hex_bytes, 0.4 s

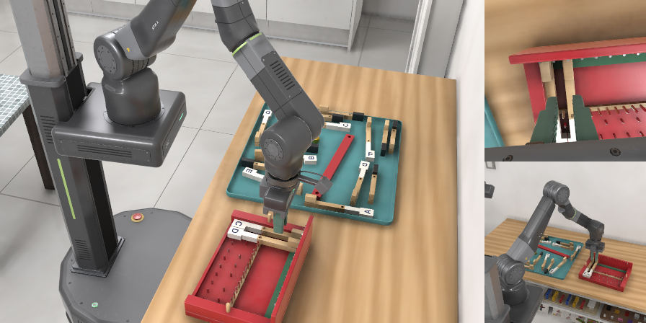R 77 877 865, 0 100 0, -35 0 -94, 17. Base. Camera 965, 0 63 78, 100 1 0

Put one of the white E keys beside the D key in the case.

61C4526AB7FE8088A4D8E800800800
